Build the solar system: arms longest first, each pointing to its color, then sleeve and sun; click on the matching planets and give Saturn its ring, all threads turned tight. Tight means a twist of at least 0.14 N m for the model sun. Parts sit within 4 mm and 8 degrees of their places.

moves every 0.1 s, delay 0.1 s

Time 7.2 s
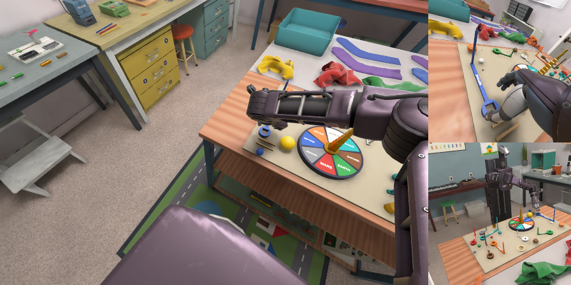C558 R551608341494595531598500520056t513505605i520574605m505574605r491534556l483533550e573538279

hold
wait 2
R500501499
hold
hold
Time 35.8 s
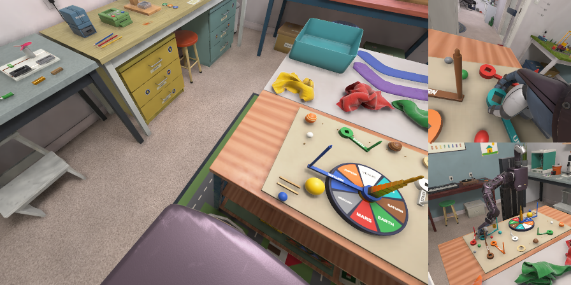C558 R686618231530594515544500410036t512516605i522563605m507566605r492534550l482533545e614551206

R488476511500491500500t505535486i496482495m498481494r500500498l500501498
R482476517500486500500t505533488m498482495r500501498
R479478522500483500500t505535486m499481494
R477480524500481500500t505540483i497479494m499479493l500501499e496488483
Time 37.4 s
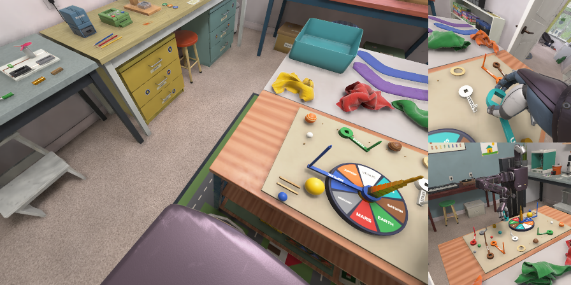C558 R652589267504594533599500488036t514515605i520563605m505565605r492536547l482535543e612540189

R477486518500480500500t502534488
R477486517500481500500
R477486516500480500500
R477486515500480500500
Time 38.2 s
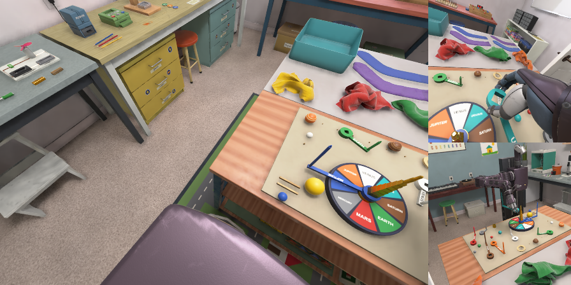C558 R634578279487594530591500541036t513515605i520563605m505565605r492536547l482535543e611538188

R478488508501480500500
R478489506500481500500
R478489505500481500500
R477489504500480500500e499495499
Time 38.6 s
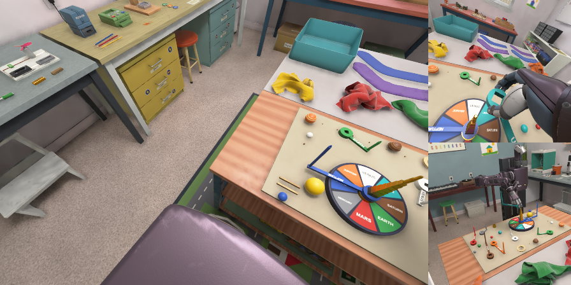C558 R625573281479594526576499564036t513515605i520563605m505565605r492536547l482535543e611537187

R477489503500480501500e499495499
R477490501500480501500e499496499
R477491500500481500500e499497498
R479492499500483500500
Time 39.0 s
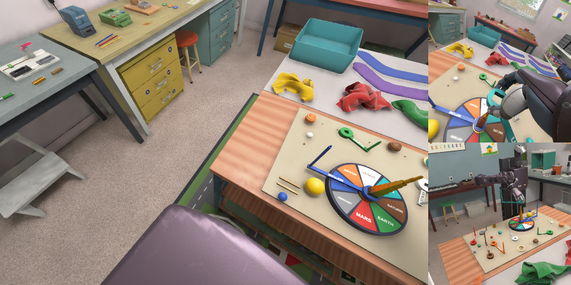C558 R616569282472594519556500583036t513515605i520563605m505565605r492536547l482535543e610536187

R483493499500486500500
R489496499500491500500
hold
hold
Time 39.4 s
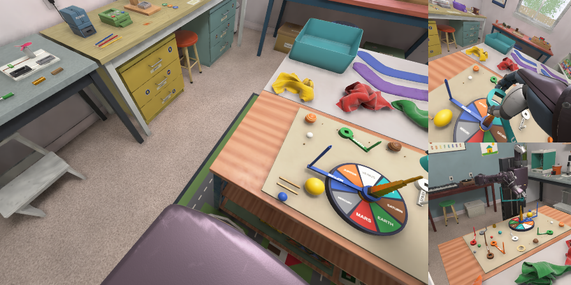C558 R611567281470594515544499590036t513515605i520563605m505565605r492536547l482535543e610536187

hold
hold
hold
R499501500
R499502500
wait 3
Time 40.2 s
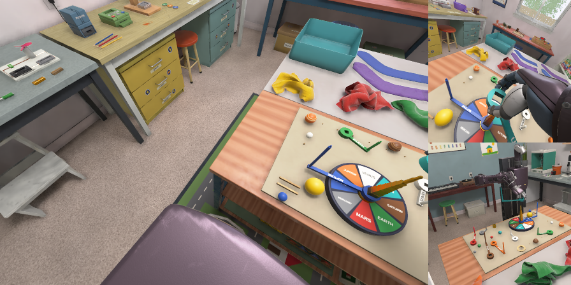C558 R611567281470594515544500590036t513515605i520563605m505565605r492536547l482535543e610536187

B500498501
B499492504
B499484509
B498474515
B498466519
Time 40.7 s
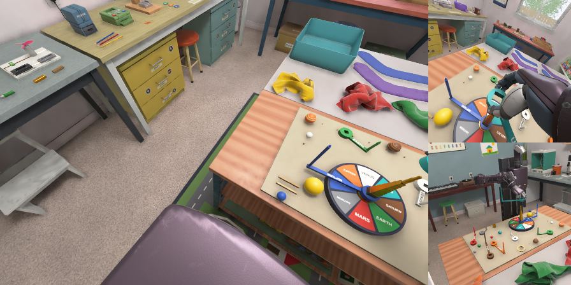C558 R612567281470594515544500590036t513515605i520563605m505565605r492536547l482535543e612536186

R500501500 B497459523
B497453527
B496448530
B496443533
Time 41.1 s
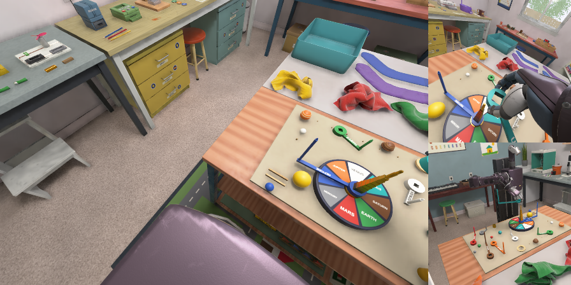C558 R612567281470594515544500590036t513515605i520563605m505565605r492536547l482535543e613536186

B496440534
B497439535
B497439535
B497440535
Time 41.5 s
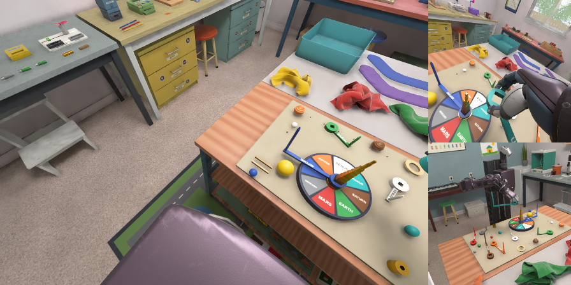C558 R611567281470594515544499590036t513515605i520563605m505565605r492536547l482535543e613536186

B496442533
B496445531
B497450529
B498456525
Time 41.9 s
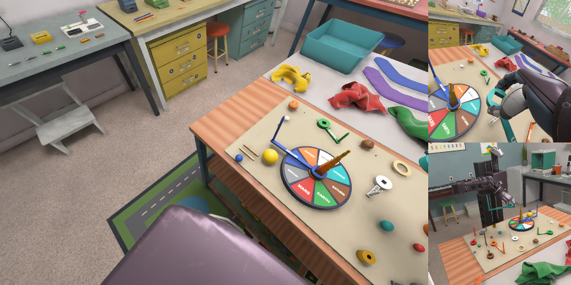C558 R611567281470594515544499590036t513515605i520563605m505565605r492536547l482535543e612536187

Rt502534488 B498463521
B498471517
B498479512
B499488507
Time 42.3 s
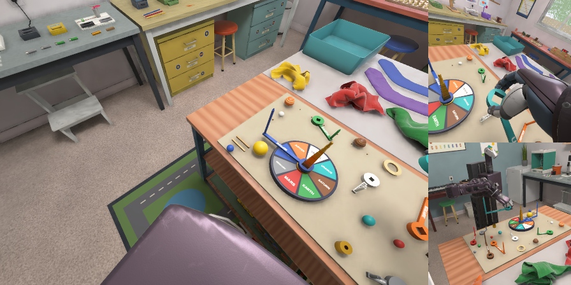C558 R611567281470594515544500590036t512515605i520563605m505565605r492536547l482535543e611536187

hold
hold
hold
hold
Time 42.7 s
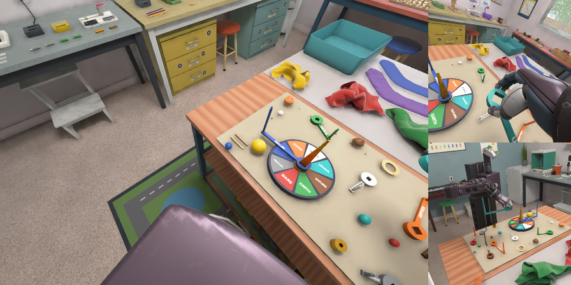C558 R611567281470594515544500590036t512515605i520563605m505565605r492536547l482535543e610536187

hold
hold
hold
R494501503500496500500
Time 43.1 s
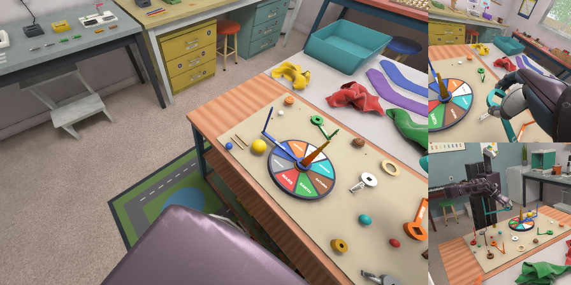C558 R611567281470594515544500590036t512515605i520563605m505565605r492536547l482535543e610536187

R490502506500492500500
R484504511500487500500
R480505514500483500500
R477505515500481500500
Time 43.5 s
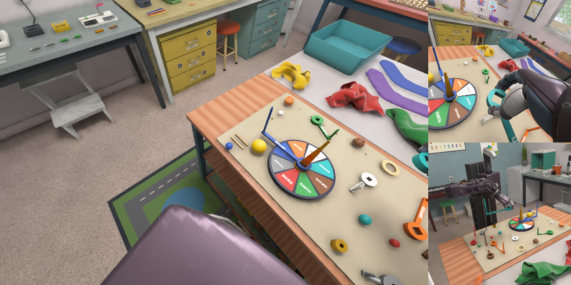C558 R607568284468594511532500595036t512515605i520563605m505565605r492536547l482535543e612535191

R476505515500480500500
R476505515500480500500
R476506515500480500500
R476506515500480500500t504534487i497482495
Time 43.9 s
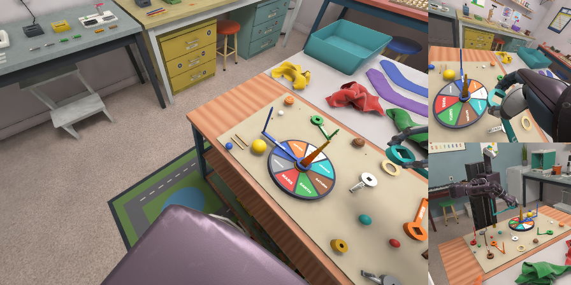C558 R598570289467594502505500600036t512515605i520563605m505565605r492536547l482535543e613534200

R476505515500480500500e502496526
R476505514500480500500
R476505514500481500500
R476505515500481500500
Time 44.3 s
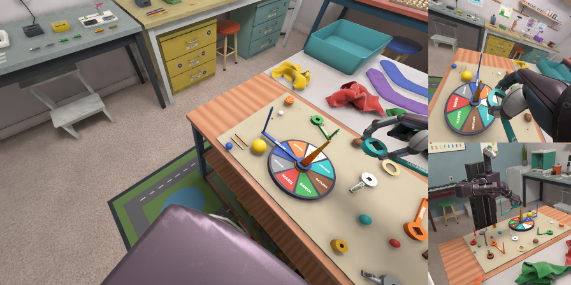C558 R588571295467594492477500597037t512515604i519563605m505565605r492536547l482535543e614534211

R476505515500480500500
R476505515500481500500
R476505514500481501500
R481504511501485500500
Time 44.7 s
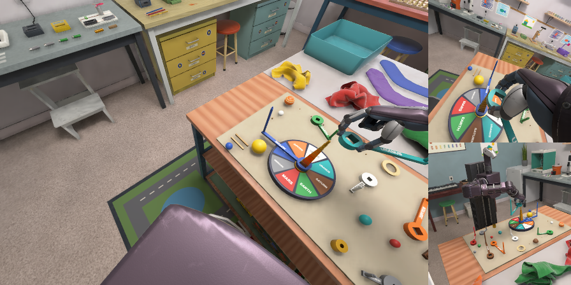C558 R579573301471594484451500587037t512515604i519563605m505565605r492536547l482535543e613535224

R486503508501489500500e496498518
R492502504500494500500
R496501501
hold
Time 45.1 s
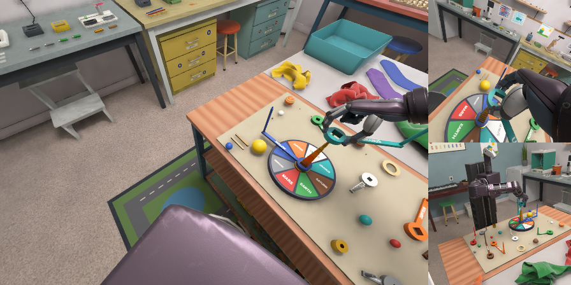C558 R575574303473594480440499580037t512515604i519563605m505565605r492536547l482535543e612535230

hold
hold
R498505497502500499500
R497511495503500499500
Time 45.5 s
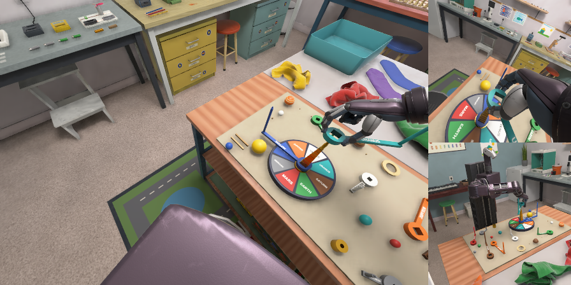C558 R575575303473594481440499580037t512515604i519563605m505565605r492536547l482535543e612535229

R497523495
R499532498501500500500
R499539500
R499540501
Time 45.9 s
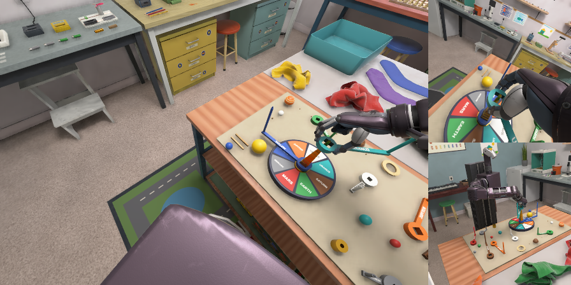C558 R574586302473595483440497580037t512515604i519563605m505565605r492536547l482535543e613541227

R499540500t505534488e500516503
R499539500e499515504
R499533500e499513503
R499526500e499511503
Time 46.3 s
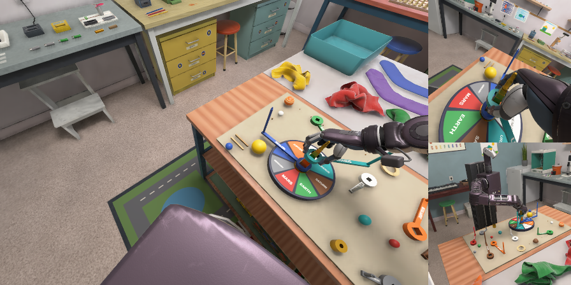C558 R574602302473595483439497580037t513515604i519563605m505565605r492536547l482535543e613549229

R499519500e500506500
R499514500
R499511499
R499512499t503536486i498481495m500482494
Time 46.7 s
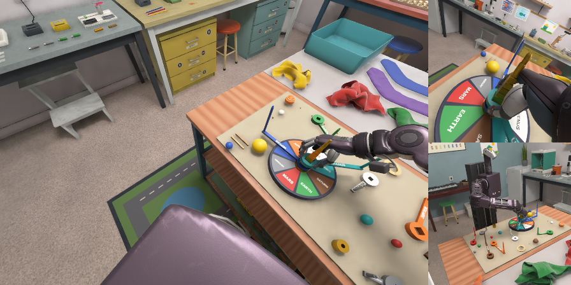C558 R574606302473595483439497580037t513515604i519563605m505565605r492536547l482535543e613550229

R500509500t504540483i498478494m500480492
Rt505544480i498476493m500478491
Rt505545478i497475492m499477491
Ri497475492
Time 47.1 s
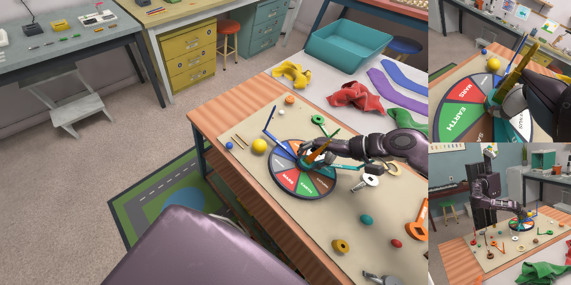C558 R574608302473595483439497580036t513516604i520563605m506565605r492536547l482535543e613551230

hold
R500501500t502525493i499487497m501488496
Rt500499500i501500500m501500500
Rt500498500i500502500m501502500
Rt500496500i500504500m500503500
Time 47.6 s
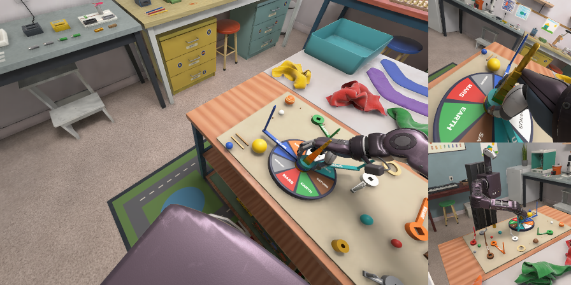C558 R574608302473595483439497580040t513514604i520565605m505567605r492536547l482535543e613551230

Rt500489499i499509500m500509500r500500501l500500501
Rt500490500i500509500m500510500r500498505l501498502
Rt500495500i500504500m500504500r500499504l500498504
Rt500501500i500499500m500497500r500498504l500499503
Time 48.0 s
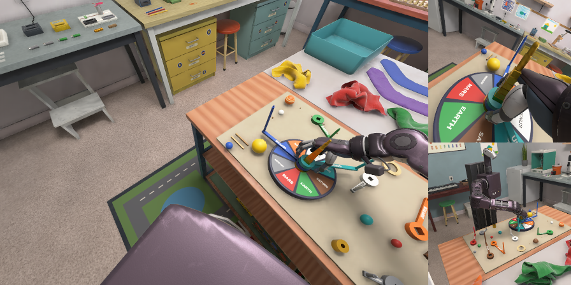C558 R574608302473595483440497580058t513504604i520574605m505576605r492534550l482533545e613551230

R499495500t500501500i500499500m500497500r500500504l500500502
R500484500r500500504l500501503
R505474502500504500500
R512469505500509500500l500500501
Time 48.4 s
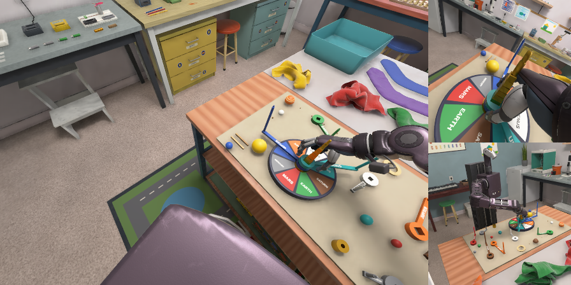C558 R575603302473595483441497581055t513505604i520573605m505573605r492534555l482534548e613549229

R521470507500515500500l500500501
R527474507500518500500
R529479506500520500500e502483486
R530483505500520499500l501499501
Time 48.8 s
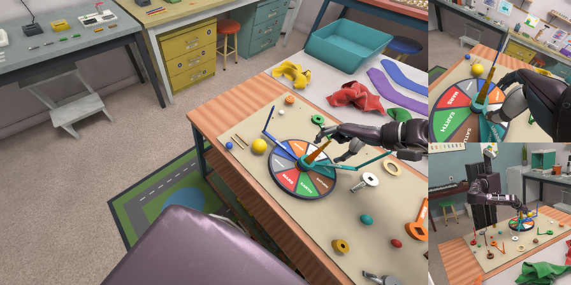C558 R585592305469595490461497592055t513505604i520573605m505573605r492534555l482534549e614543224

R529485502500521499500
R529487500500521499500
R529490497500520500500
R528492494500520500500
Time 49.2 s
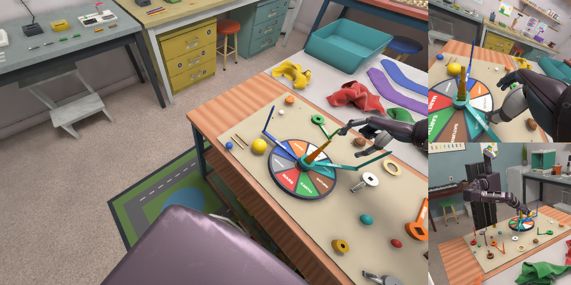C558 R598586306468595499489498599055t513505604i520573605m505573605r492534555l482533550e614539218

R528492491500520500500
R528494487499520499500e499489479
R528495485500520499500e499491479
R528497482500520499500e498492475
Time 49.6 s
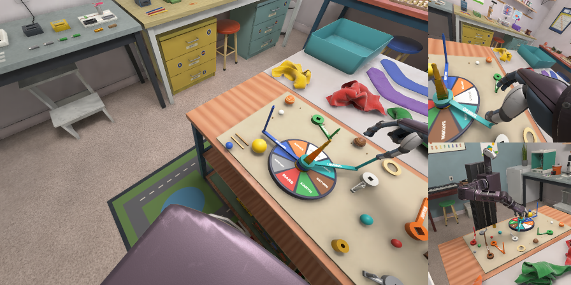C558 R610583301469595507517498598055t513505604i520573605m505573605r492534555l482533550e614535209

R527498480500521500500e498497475
R527500479500521500500e497498475
R527501479499520500500
R526502478499520500500
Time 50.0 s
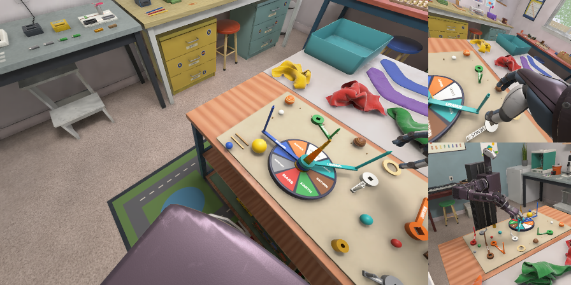C558 R621583293472595516545498589055t513505604i520573605m505573605r492534555l482533550e613535200

R526502479499520500500
R526503480500520499500
R526505481500521499500
R525505483500521500500
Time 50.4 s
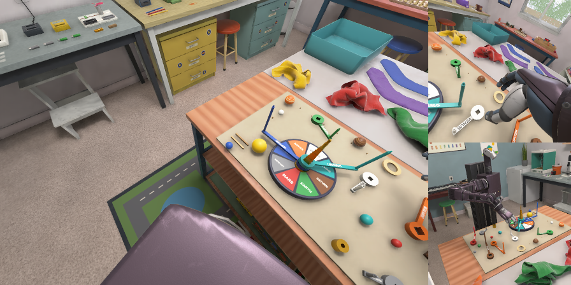C558 R632584285478595523568498573055t513505604i520573605m505573605r492534555l482533550e612536192

R524506484500521500500
R524507485499520500500
R523508484499520500500
R523509484500521500500
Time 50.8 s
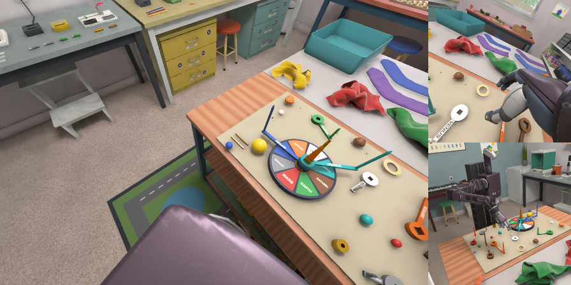C558 R643586279485595528586499551055t513505604i520573605m505573605r492534555l482533550e612538190

R522510484500521500500
R521511484500520500500e500500500
R520513483499520500500e500499500
R519514482499520500500
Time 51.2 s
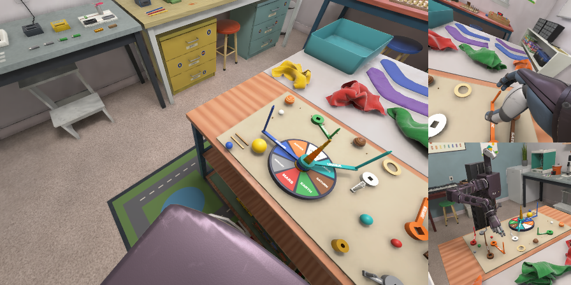C558 R652591272493595531597499525055t513505604i520573605m505573605r492534555l482533550e611539189

R519517481500521500500
R519518481500521499500
R518519481499520499500
R517520481499520500500
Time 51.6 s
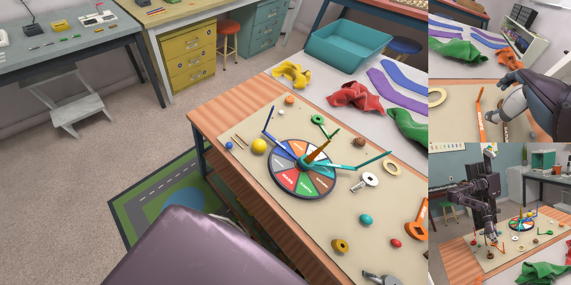C558 R661598265502595531600499496055t513505604i520573605m505573605r492534555l482533550e612541190

R517521481500520500500
R517522481500520500500
R514520484500518500500
R511516488500514500500
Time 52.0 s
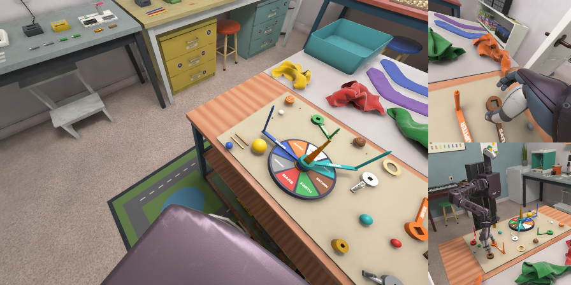C558 R668606257510595530595500469055t513505604i520573605m505573605r492534555l482533550e613543193

R507511493500509500500
hold
hold
hold
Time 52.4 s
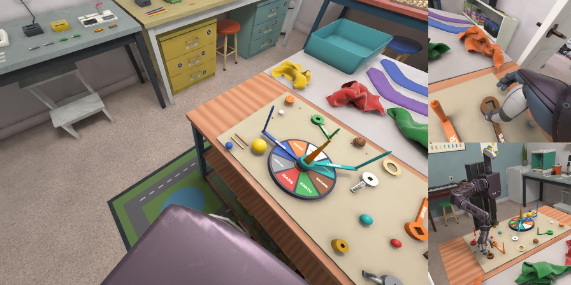C558 R670609255512595529592500462055t513505604i520573605m505573605r492534555l482533550e613544195

hold
hold
hold
R499500501
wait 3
R498507500
R498515501
R498521501499499500500
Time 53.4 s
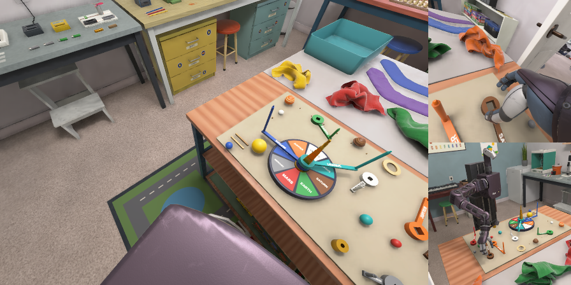C558 R670610255512595529592500462055t513505604i520573605m505573605r492534555l482533550e613545196

R499522500t500506500i500495500m500495500
R499518500
R499513500m500495500
R499507500t500505500i500495500m500495500
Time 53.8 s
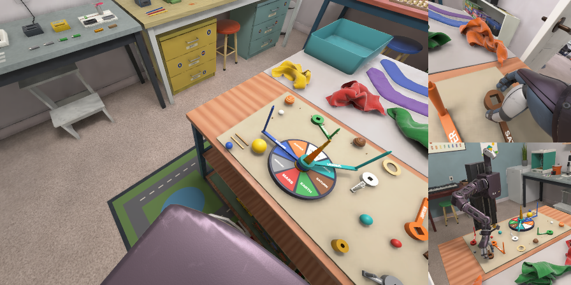C558 R669618256512595528593500463047t513510604i520569605m505569605r492534555l482533550e614547198

Rt500504500i500495500m500495500
Rt500504500i500495500
Rt500499500i500500499m500495500
Ri500501500
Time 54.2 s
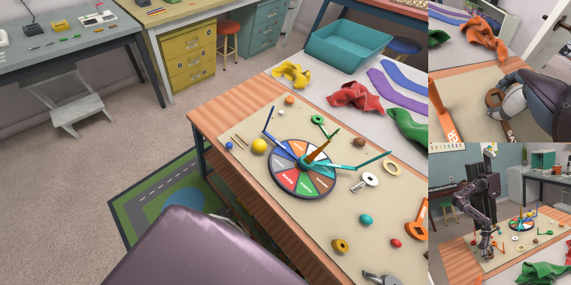C558 R670619255512595528593499463042t513512604i520566606m506567605r492534555l482533550e614547198

hold
Rm499498500
Rt501518497i499491499m499492498r500500499l500500499
Rt503535489i499482496m499483495r500500497l500500498
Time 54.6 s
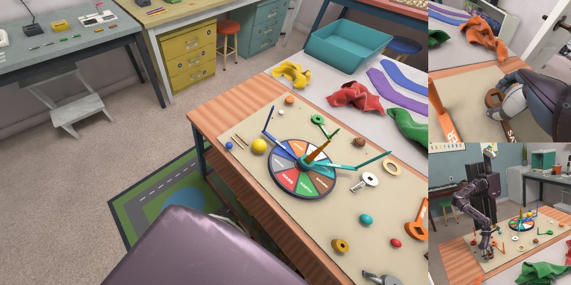C558 R670619255512595528593499463041t513513604i520566606m506566605r492534555l482533550e614547198

Rt505545480i498475493m499476491
Rl501500498
Rt505543480i497473492m499474491r500500498l501500498
Rr500500498
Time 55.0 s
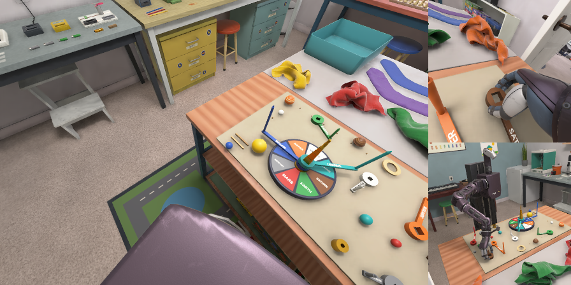C558 R670619255512595528593499463037t512516604i521565605m506566605r492534552l483533547e614547198

R498497501r500500498l500500498
R497488502t506544479i495475492r500500498l500500498
R493478505500496500500t506542481i495477493m498477492r500500498
R485471509500491500500t505535487i496481495m498481494r500500498l500500498
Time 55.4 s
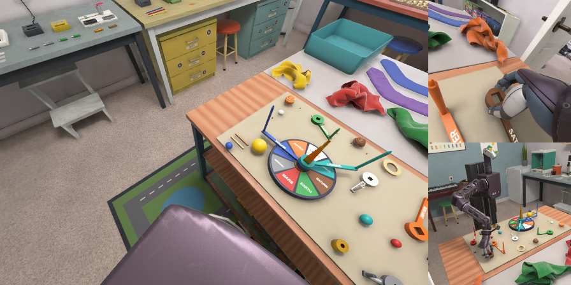C558 R668614256511595528593500464037t512515604i520564605m506565605r492534549l482533545e613546196

R477470514500486500500t505534488i498482495m498482494r500501498l500501498
R471471518500483500500
R468474521500481500500
R466477521500480500500t504538485i497479494m500480493r499501499l500501500
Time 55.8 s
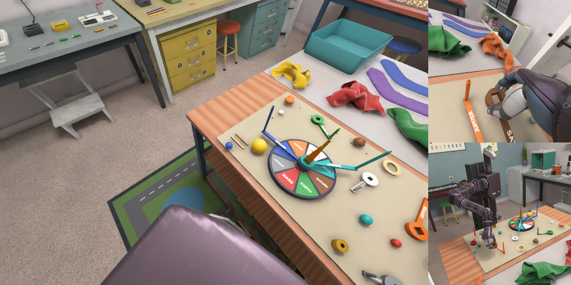C558 R658603263505595530599499485037t513515604i521564605m504564605r492535548l482534543e612543191

R466479521500480500500t504542482i497477494m500478492
R466480521500480500500t505545478i497475492m500476491e498493495
R466481521500480501500r500501500e498490496
R465481520500480501500t504542481i497476493m501478492l500501499
